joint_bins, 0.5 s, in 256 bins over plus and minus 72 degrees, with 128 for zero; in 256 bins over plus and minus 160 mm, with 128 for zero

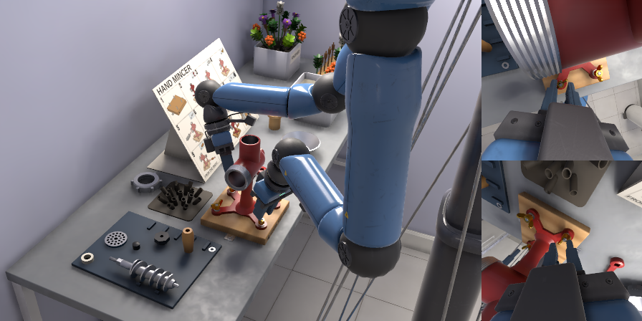R joints -7 20 66 17 -108 -24, 462 -106 76, -40 23 -89, 47 -78 -41, 20. L joints -46 -16 110 -6 -73 21, 329 -8 76, 32 -19 -93, -44 -90 3, 20. Torso joints 845. Base. Camera -40 945 901, 34 -76 -55, -91 -42 1

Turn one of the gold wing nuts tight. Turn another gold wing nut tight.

128 128 129 128 128 28 53 128 128 128 127 129 235 54 128 128 128 128
